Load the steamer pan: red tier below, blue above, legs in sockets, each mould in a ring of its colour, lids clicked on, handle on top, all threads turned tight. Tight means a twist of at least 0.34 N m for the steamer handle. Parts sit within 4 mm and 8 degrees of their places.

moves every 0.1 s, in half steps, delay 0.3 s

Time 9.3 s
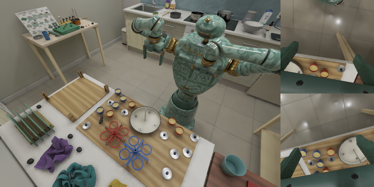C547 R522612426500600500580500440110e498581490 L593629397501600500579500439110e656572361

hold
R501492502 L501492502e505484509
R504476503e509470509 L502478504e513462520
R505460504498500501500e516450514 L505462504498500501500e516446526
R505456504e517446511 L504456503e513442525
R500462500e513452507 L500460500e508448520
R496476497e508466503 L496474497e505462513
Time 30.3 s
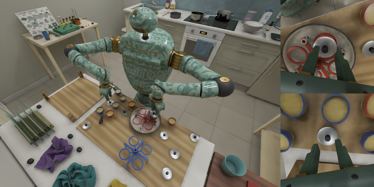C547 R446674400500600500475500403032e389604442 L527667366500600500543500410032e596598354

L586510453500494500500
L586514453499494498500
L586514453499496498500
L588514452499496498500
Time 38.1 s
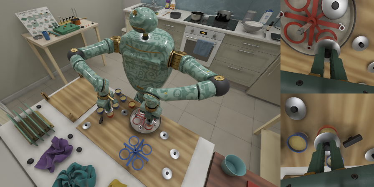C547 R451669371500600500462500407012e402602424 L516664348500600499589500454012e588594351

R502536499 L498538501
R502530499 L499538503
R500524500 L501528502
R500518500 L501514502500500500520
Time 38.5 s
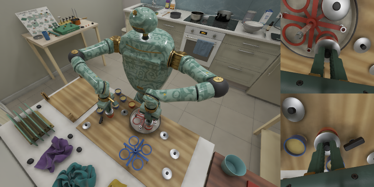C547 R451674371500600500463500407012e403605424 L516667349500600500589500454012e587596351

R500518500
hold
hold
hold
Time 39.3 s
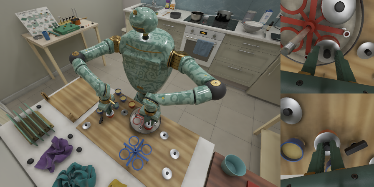C547 R452677371500600500462500407012e403607423 L516674349500600499589500454032e586600350

R561446505 L515466459500502500500
R583452509 L524476433500504500500
R594464508 L530494415500506500500
R599470508 L532506405498506501500
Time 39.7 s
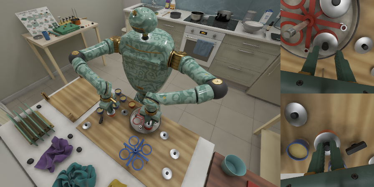C547 R456672371500600500462500407012e404605422 L516669345500600500589500454032e587598350

R601472508 L534508404498506501500
R599474509 L534506404499506498500
R599478509 L534506404497506499500
R596484507e576502468 L531508403497506499500
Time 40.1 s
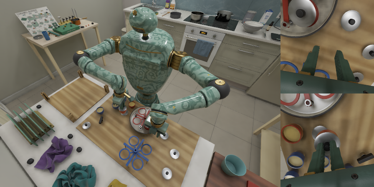C547 R477664373500600500462500407012e415600414 L523668326499600500587501450032e591599351

R591496507 L533506402497506499500
R571508506 L534508404497506499500
R540518504 L531510407497506499500
R514518502 L522514425
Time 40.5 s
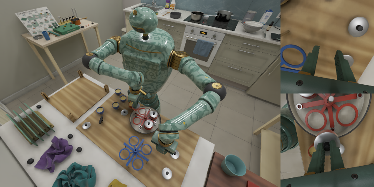C547 R499660375500600500462500407012e431599406 L530670305500600501584500446032e588603350

R503508501 L511520456497502499500
L505518479
hold
hold
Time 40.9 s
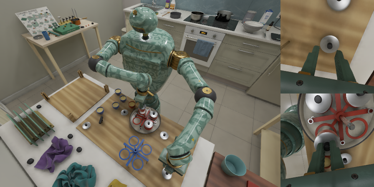C547 R507663375500600500462500407012e440601404 L537673287500600501582501443032e578608347

hold
hold
L500500500
R499504503 L500506500
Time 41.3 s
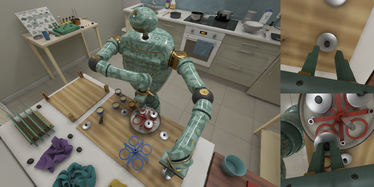C547 R507663375500600500463500407012e440602404 L537675286500600500582500443032e575609347

R500516504 L498516501
R502528504 L498532501
R502538504 L499548498
R502538504 L499548498
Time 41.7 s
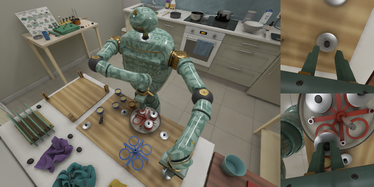C547 R507664376500600500462500407012e440602404 L537676286500600500582500443032e575610347

R501526502 L500534500
R501514502 L501518502
hold
hold
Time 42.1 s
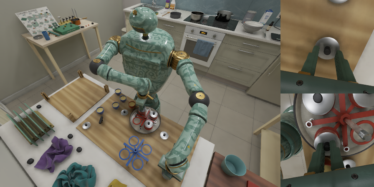C547 R507672376500600500463500407012e440607403 L537686285500600500582500443032e573615347

R498502501500500500520 L500498500500500500468
hold
L498498501
hold
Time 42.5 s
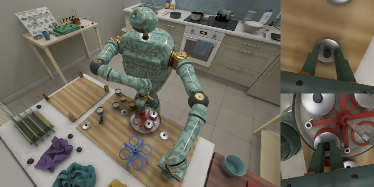C547 R507673376500600500463500407015e440607403 L537687286500600500582500443032e573616347

R501496502 L501496502
R497482499 L500482504
R490468498 L495464512
R465466493 L484444531e528460501
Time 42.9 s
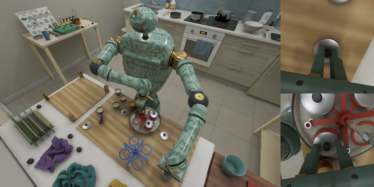C547 R507674376500600500463500407032e440608403 L537687285500600500582500443012e572616347

R436472486 L474430550e539448507
R414486482 L463430568
R401498479 L457440578503500501500
R396504477 L453454587
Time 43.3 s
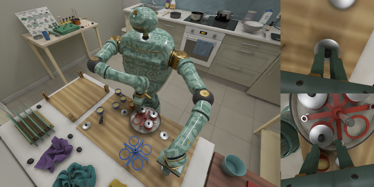C547 R502668375500600500463500407032e437604404 L534678290500600499582499443012e576611347

R395506476 L449466594
R398504476 L448480595
R398504476e448504534 L448490595
R396506477 L447498597
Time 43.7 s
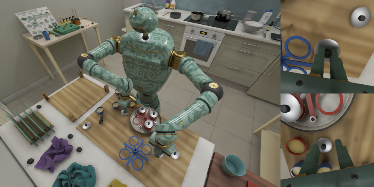C547 R479667369500600500463500407032e422602410 L524666307500600499582500443012e584602349

R398506476 L446502596
R398504476 L446504596
R398504476 L447504597
R398504476 L449506598
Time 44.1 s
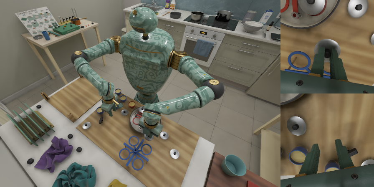C547 R456669363500600500463500407032e410603417 L513664328500600499582499443012e583598349

R398504476 L452508599e447480498
R400508477 L458508601
R408510478 L461506603
R436516486 L465506602
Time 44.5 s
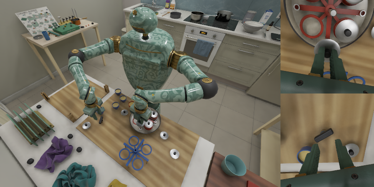C547 R433670358500600500463500407032e404603423 L501665349500600499582499443012e574595348

R467522492 L467508602
R487514497 L470508603502500499500
L474510594
R501498502500500500500 L481512573
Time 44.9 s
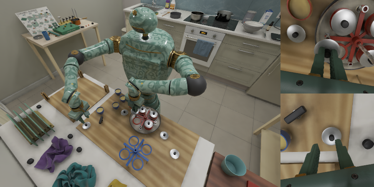C547 R416673353500600500463500407032e402605424 L493667371500600499582500443012e561590349

L489512544
L496508518
hold
L501500502
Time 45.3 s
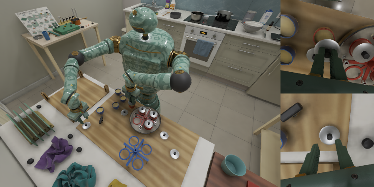C547 R415675353500600500463500407032e402606424 L487669389500600499582499443012e545588352

hold
L501502502
L500516504
L500530509
L499534507
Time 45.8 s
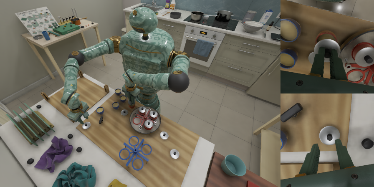C547 R415674353500600500463500407032e402606424 L487670391500600500582500443012e543589352

L499530503
L501526502
L503524501
L503524501
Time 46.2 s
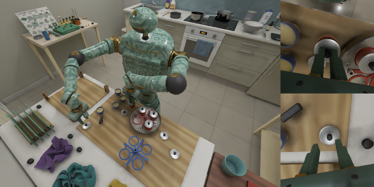C547 R415675353500600500463500407032e402606424 L487675392500600500582500443012e541592352

R499502498 L503520501
L503500501
L504474498e512490498
L505442488e525466501
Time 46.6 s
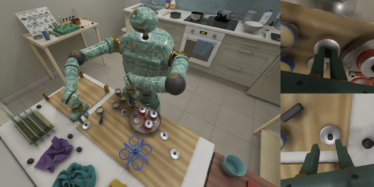C547 R415674354500600500463500407032e402606424 L487677392500600499582500443012e541593352

Re500502500 L509424475e541452501
L515430451
L520444429
L523468418500500500500
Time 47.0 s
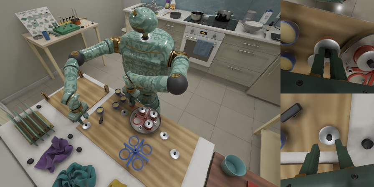C547 R415675353500600500463500407032e402606424 L487671391500600500582500443012e543590352

L526488415
L526506415
L522518421
L516522444
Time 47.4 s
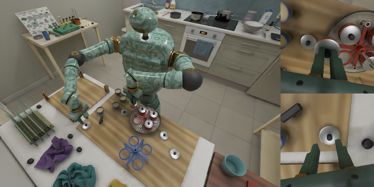C547 R415675353500600500463500407032e402606424 L491659376500600500582500443012e557585350

L509518470
L503510489
hold
hold
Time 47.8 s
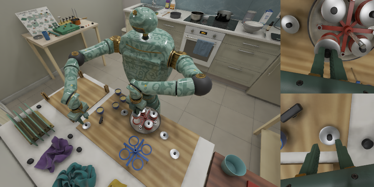C547 R415675353500600500463500407032e402606424 L496663360500600500582500443012e567590348

hold
L500508500
L501520502
L503532501
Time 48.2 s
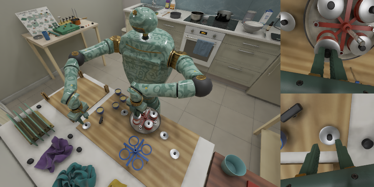C547 R415675353500600500463500407032e402606424 L497664358500600500582500443012e567591348

L502538499
L501532502
L499520503500500500520
hold
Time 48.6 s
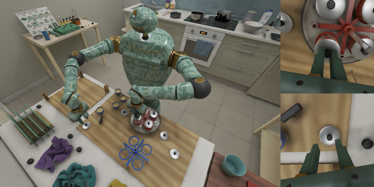C547 R415675353500600500463500407032e402606424 L497670358500600500582500443012e567594348

L500500500
hold
L502498499
L502484495
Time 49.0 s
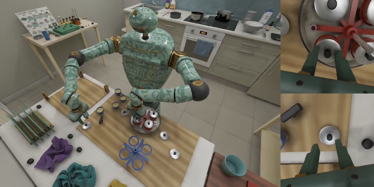C547 R415675353500600500463500407032e402606424 L497674358500600500582500443032e566597347

L501470484500500500506
L498462454
L498462422
L500468405
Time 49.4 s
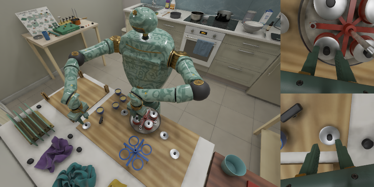C547 R415675353500600500463500407032e402606424 L497672357500600500582500443032e566597347

L499474399
L498478395498500501500
L498480395
L499482399
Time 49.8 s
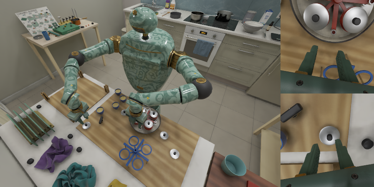C547 R415675353500600500463500407032e402606424 L497664339500600501582500443038e568595348

L500486403
L499496428
L499502455
L499502480
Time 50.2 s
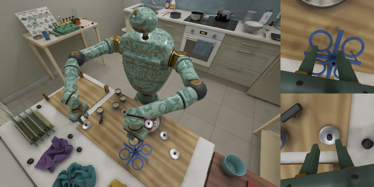C547 R415675353500600500463500407032e402606424 L497660316500600501582501443038e563597347

hold
L500500500
hold
R500500500
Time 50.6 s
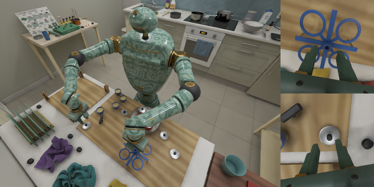C547 R415675353500600500463500407032e402606424 L496661308500600501582500443038e557599347

R499510498 L501508502
R499522498 L500518500
R496538497 L499532498
R495548496 L497542499
R498540496 L500534500
